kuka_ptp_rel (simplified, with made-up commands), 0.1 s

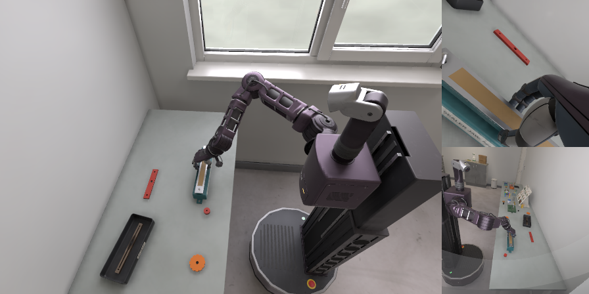R joints 105 42 -126 114 48 -56 91, 517 -137 57, -1 -1 -100, 100 0 -1, 32, tips 13 17 105, 20 61 105, 5 61 106, -8 36 47, -18 35 43. Torso joints 602. Base. Camera 340 433 942, 10 -61 -78, -99 -10 -4

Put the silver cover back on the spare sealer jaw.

GRIP(30.4)
SET_thumb({thumb_x -0.5, thumb_y -7.1, thumb_z 1.0})
SET_index({index_x 0.4, index_y 4.5, index_z 0.5})
SET_middle({middle_x 0.0, middle_y 3.5, middle_z 0.9})
